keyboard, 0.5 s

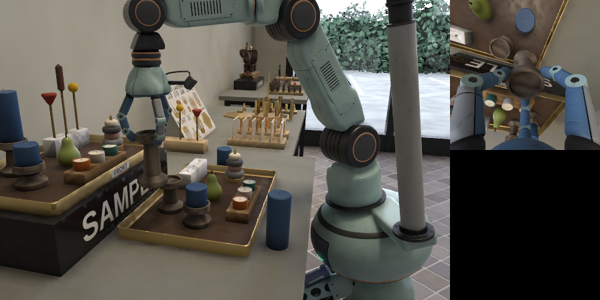R -161 204 779, 0 100 1, -47 1 -88, 58, tips 0 -36 146, 32 19 146, -33 19 146. Base. Camera 428, 0 29 96, 100 -1 0

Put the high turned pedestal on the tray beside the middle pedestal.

> a1 f75 s19 x15
